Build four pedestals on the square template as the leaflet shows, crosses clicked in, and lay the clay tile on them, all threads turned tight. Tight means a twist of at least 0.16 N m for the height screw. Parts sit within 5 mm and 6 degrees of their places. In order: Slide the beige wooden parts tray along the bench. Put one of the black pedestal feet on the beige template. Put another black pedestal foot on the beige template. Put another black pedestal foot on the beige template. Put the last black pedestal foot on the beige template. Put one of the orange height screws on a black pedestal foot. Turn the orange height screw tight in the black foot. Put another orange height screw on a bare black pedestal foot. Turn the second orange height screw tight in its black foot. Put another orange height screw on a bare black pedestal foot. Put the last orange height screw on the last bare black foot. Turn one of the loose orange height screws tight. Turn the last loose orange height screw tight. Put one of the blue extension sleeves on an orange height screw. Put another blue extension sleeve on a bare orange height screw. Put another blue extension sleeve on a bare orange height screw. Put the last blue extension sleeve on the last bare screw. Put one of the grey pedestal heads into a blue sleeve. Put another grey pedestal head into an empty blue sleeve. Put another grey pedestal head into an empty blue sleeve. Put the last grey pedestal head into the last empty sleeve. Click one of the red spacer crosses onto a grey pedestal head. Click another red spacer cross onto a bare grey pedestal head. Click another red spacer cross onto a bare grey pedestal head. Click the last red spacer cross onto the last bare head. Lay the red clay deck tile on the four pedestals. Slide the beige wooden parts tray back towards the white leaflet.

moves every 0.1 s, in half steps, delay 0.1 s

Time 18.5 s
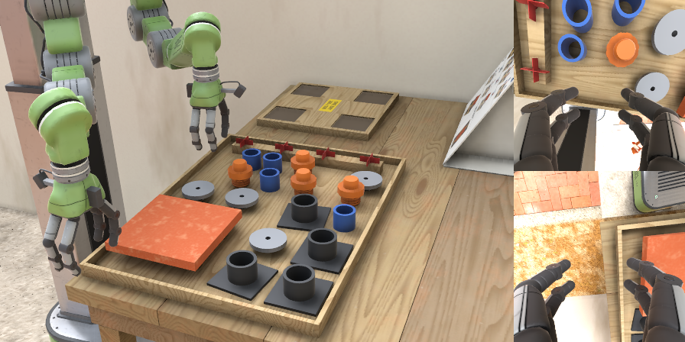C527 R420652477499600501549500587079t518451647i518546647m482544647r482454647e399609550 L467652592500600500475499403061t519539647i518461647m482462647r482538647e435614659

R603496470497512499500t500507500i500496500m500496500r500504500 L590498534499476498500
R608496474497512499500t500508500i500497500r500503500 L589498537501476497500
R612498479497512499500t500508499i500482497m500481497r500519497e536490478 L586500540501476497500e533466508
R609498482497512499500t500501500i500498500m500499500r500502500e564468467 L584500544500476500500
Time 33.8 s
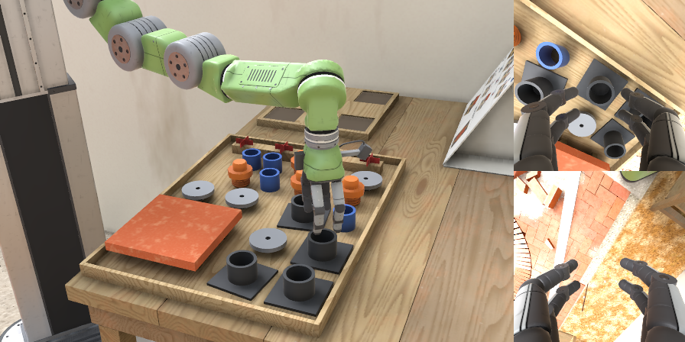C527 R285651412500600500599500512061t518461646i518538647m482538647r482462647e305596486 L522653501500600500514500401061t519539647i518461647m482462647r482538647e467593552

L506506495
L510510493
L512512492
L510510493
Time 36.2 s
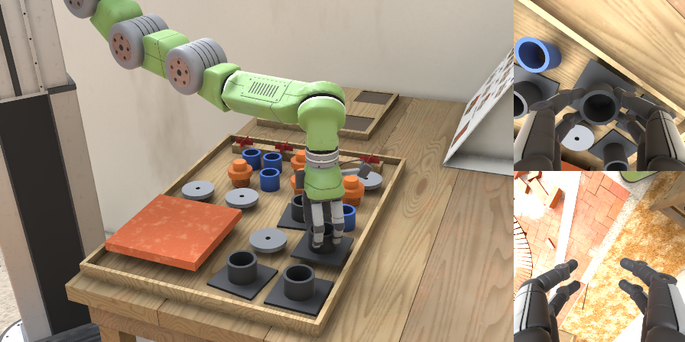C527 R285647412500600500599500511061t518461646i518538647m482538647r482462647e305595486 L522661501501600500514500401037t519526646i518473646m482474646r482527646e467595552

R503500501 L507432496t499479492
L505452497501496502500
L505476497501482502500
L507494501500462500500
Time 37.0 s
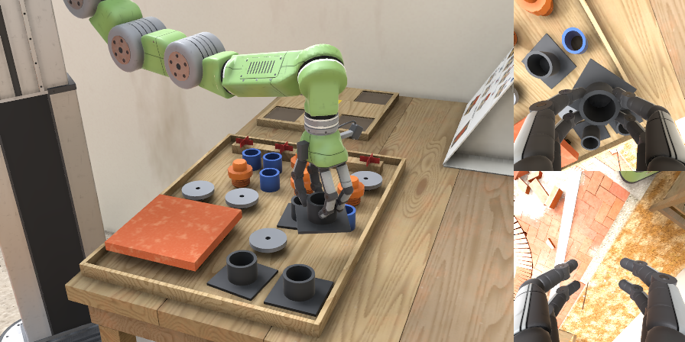C527 R285646412500600500599500512061t518461646i518538647m482538647r482462647e305594486 L522647503500600500566500425037t519526646i518473646m482474646r482527646e467594553

L505506511500400500500
L506504508500400500500
L506506508501400502500
L504506509501400502500
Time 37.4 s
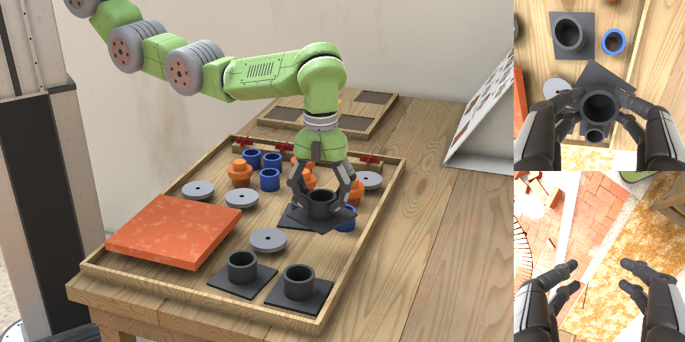C527 R285646412500600500599500511061t518461646i518538647m482538647r482462647e305594486 L522647505501600500598499478037t519526646i518473646m482474646r482527646e467597554

L506506508500400500500
L506504508500400500500
L506504508501404502500
L504506509501412502500
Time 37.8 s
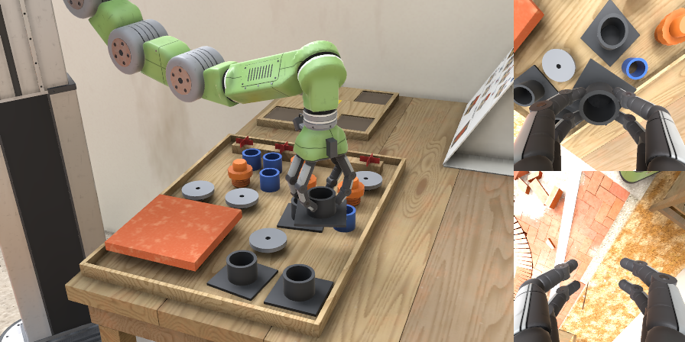C527 R285646412500600500599500512061t518461646i518538647m482538647r482462647e305594486 L522647508500600500588500548037t519526646i518473646m482474646r482527646e467601556

L505506506500428500500
L506506504500448500500
L506504499500472500500
hold
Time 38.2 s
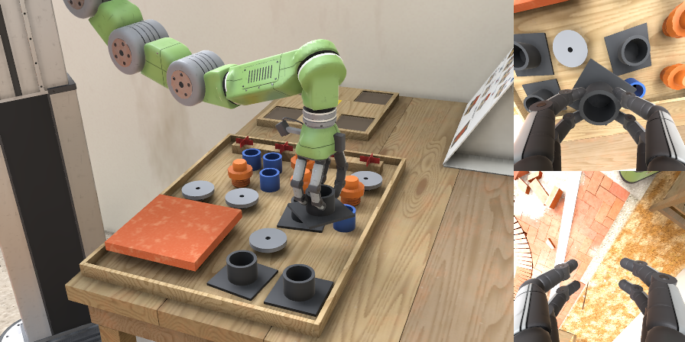C527 R285646412500600500599500512061t518461646i518538647m482538647r482462647e305594486 L522647510500600500556500583037t519526646i518473646m482474646r482527646e467603557

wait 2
L507506496
hold
R504504498
R505504497 Li501531488m501530488r501469488
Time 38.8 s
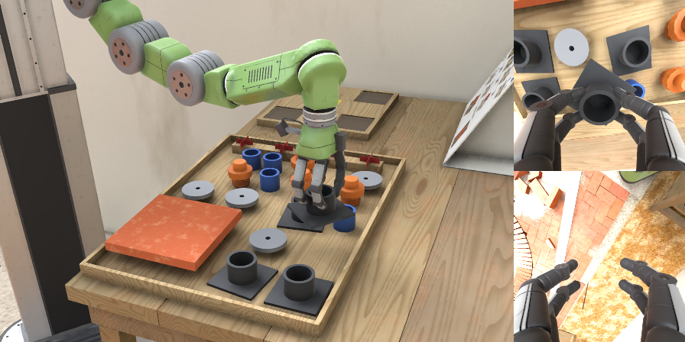C527 R285646412500600500599500512061t518461646i518538647m482538647r482462647e305594486 L522647510500600500555500583037t519526646i518473646m482474646r482527646e467603557

hold
Li501531488m501530488r501469488
Li501531488m501530488r501469488
R503502501 Li501531488m501530488r501469488
Li501531488m501530488r501469488 B495496500
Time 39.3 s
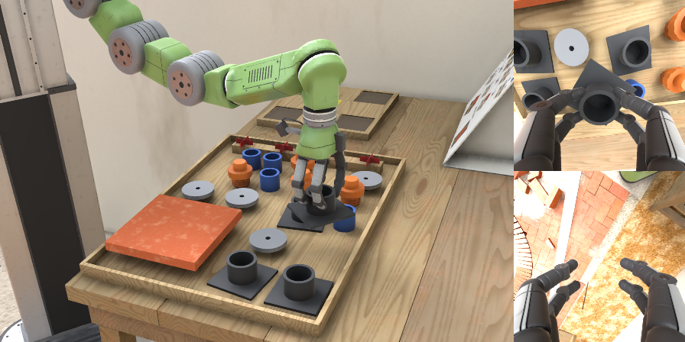C527 R285647412500600500599500512061t518461646i518538647m482538647r482462647e305594486 L522647510500600500555500583037t519526646i518473646m482474646r482527646e467603557

Li501531488m501530488r501469488 B487490500
L502502499500498500500i501531488m501530488r501469488 B482485500
L492494502i501531488m501530488r501469488 B485487501
L487488504i501531488m501530488r501469488 B491494503
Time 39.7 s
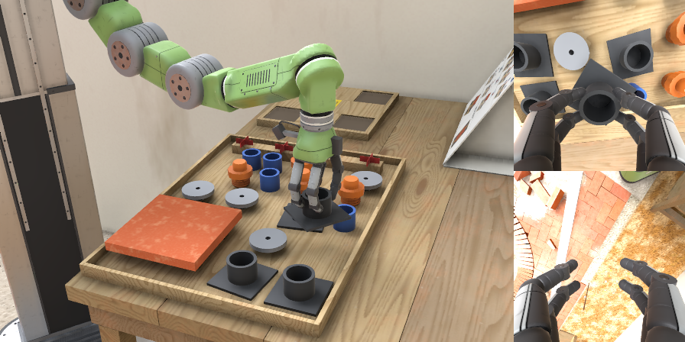C527 R282647413499600500599501511061t518461646i518538647m482538647r482462647e300594488 L520649511499600500555500583037t519526646i518473646m482474646r482527646e462604559

Li501532488m501530488r501469488 B495505510
Li502532488m502530488r502469488 B494515522
Li502532488m502530488r502469488 B492526536
Li502531488m502530488r502469488 B489535548
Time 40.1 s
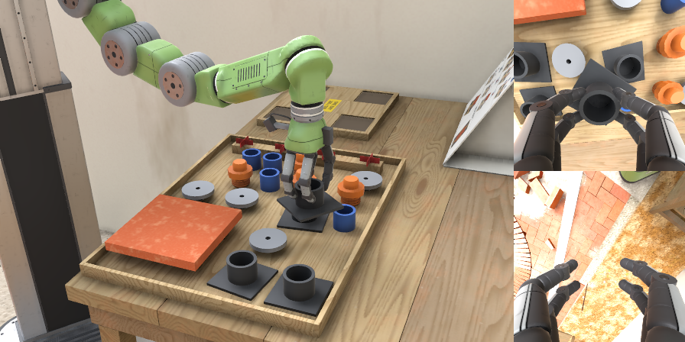C527 R285648414500600501599499514061t518461646i518538647m482538647r482462647e303594490 L519647518501600500552499585037t519526646i518473646m482474646r482527646e462605565

Li502531488m502530488r502469488 B487543558
Li502531488m502530488r502469488 B485548566
Lt498479492i502531488m502530488r502469488 B485554572
Li502531488m502530488r502469488 B485557576
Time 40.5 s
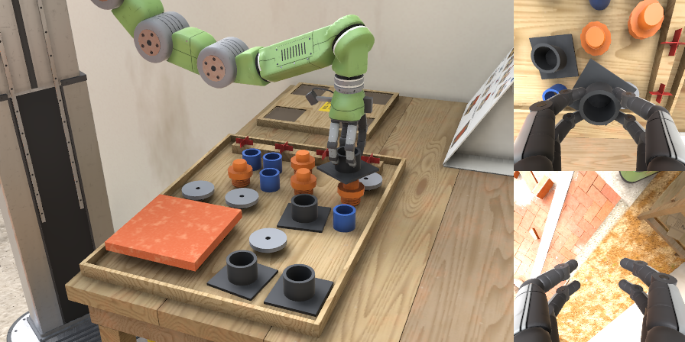C527 R329647419500600500595500530061t518461646i518538647m482538647r482462647e334594496 L544647561500600500538500593037t519526646i518473646m482474646r482527646e479605597

Li502531488m502530488r502469488 B485559579
Lt499479492i502531488m502531488r502469488 B485558579
Li502531488m502531488r502469488 B484557577
Li502531488m502531488r502469488 B484553573
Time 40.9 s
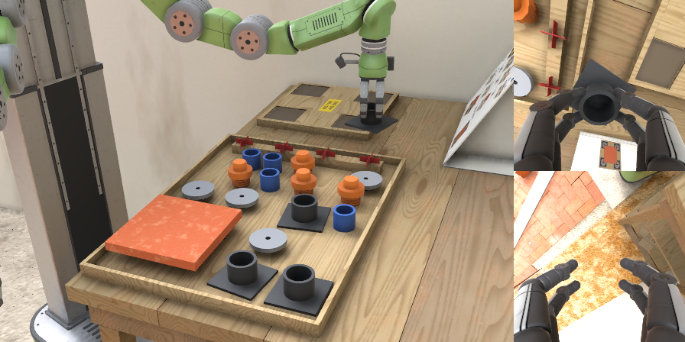C527 R390647437499600500586500551061t518461646i518538647m482538647r482462647e376594513 L566648623500600500516500599037t519526646i518473646m482474646r482527646e495604644

Li502531488m502530488r502469488 B484549567
Li502531488m502530488r502469488 B485542560
Li502531488m502530488r502469488 B487535549
Li502531488m502530488r502469488 B490527538
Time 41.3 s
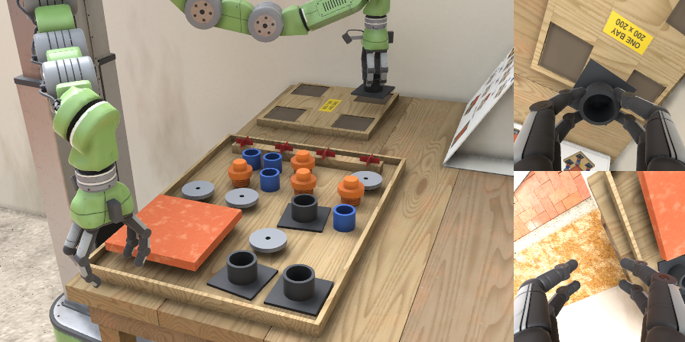C527 R437647463499600500574501567061t518461646i518538647m482538647r482462647e408594534 L575648680500600500496500600037t519526646i518473646m482474646r482527646e499605686

Li502531488m502530488r502469488 B494518525
Li502531488m502530488r502469488 B498509511
Li502531488m502530488r502469488 B505503501
Li502531488m502530488r502469488 B514501498
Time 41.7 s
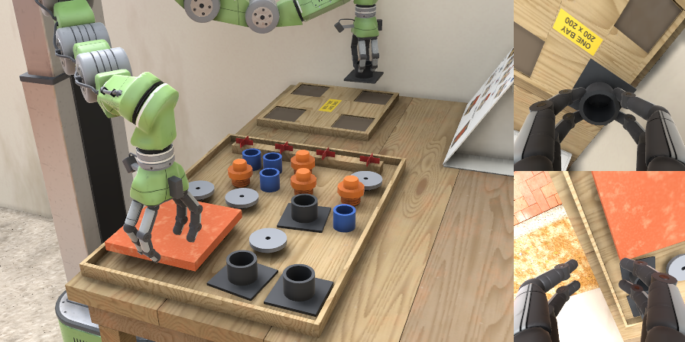C527 R454647476499600500569501573061t518461646i518538647m482538647r482462647e419594545 L573648703500600500488500599037t519526646i518473646m482474646r482527646e497605703

Li502531488m502530488r502469488 B522501498
Li502531488m502530488r502469488 B521501498
Li502531488m502530488r502469488 B512502499
Li502531488m502530488r502469488
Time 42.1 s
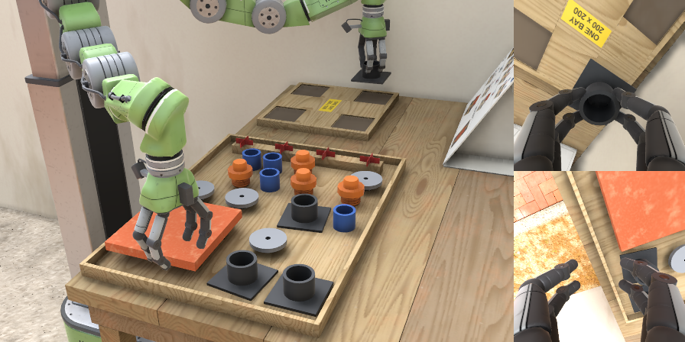C527 R459648471499600500569500572061t518461646i518538647m482538647r482462647e425594542 L579647698500600501489499599037t519526646i518473646m482474646r482527646e504605700

Li502531488m502530488r502469488
Li502531488m502530488r502469488
R487500511 Li502531488m502530488r502469488
R497504508 L500502496i502531487m502530488r502469487
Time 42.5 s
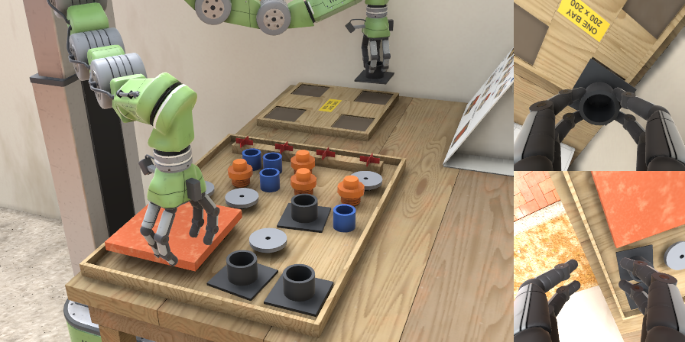C527 R460646473500600499569500573061t518461646i518538647m482538647r482462647e426595543 L579647701500600500488500599037t519526646i518473646m482474646r482527646e504605701

R504504507 Li502531487m502530488r502469487
Li502531488m502530488r502469488
Li502531488m502530488r502469488
Li502531487m502530488r502469488
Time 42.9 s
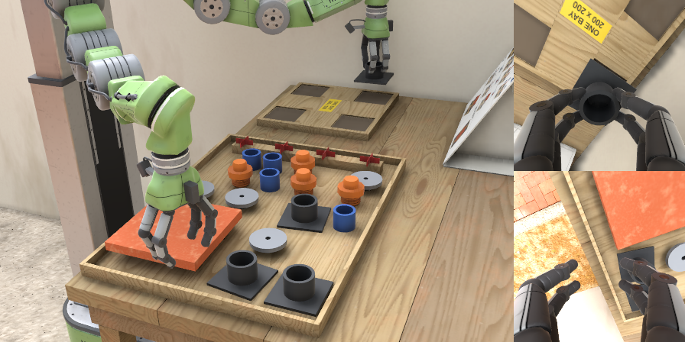C527 R460647473499600500569500572061t518461646i518538647m482538647r482462647e425595544 L580648699500600500488500599037t519526646i518473646m482474646r482527646e504605701

Li502531487m502530488r502469488
L496504502i502531487m502530488r502469488
R497498508 L502516504500502500500i502531488m502530488r502469488
L503534505500504500500i502531488m502530488r502469488
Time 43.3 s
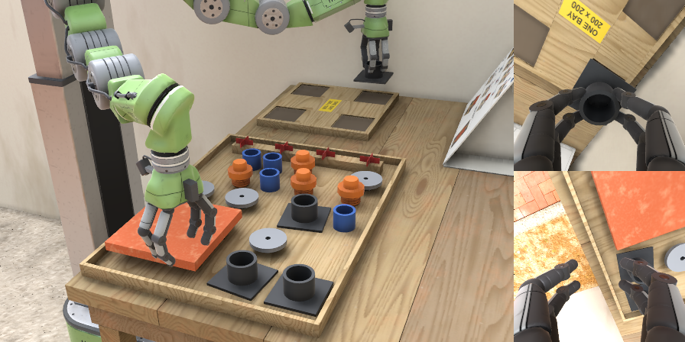C527 R460647473500600500569500572061t518461646i518538647m482538647r482462647e425595544 L579648700500600500488500599037t519526646i518473646m482474646r482527646e504605701

L501552506i502531488m502530488r502469488
L498554505i502531487m502530488r502469488
L496544502i502531487m502530488r502469488
L496528500i502531487m502530488r502469488
